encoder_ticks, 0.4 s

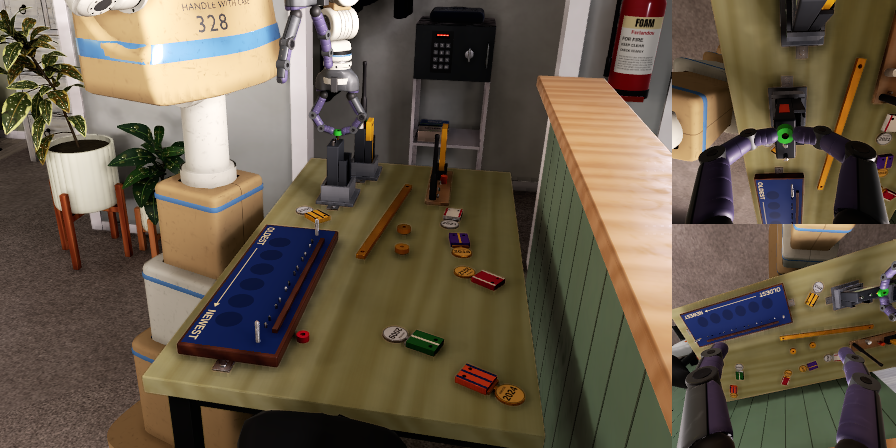R joints 131 10 -105 103 -73 37 93, 341 -109 333, 0 0 -100, 0 100 0, 126, tips 0 -74 146, 0 74 147. L joints 101 12 -110 126 -70 -2 41, 265 132 140, 0 0 -100, 95 32 0, 13, tips 0 17 130, 0 -13 130. Torso joints 618. Base. Camera 920 -1023 533, -45 79 -42, 87 50 1
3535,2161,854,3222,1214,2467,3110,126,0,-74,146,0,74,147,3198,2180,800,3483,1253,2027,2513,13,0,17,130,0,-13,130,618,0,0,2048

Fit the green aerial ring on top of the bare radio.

3535,2161,854,3222,1214,2467,3110,126,0,-74,146,0,74,147,3178,2177,785,3472,1258,2004,2503,0,0,13,128,0,-9,128,618,0,0,2048
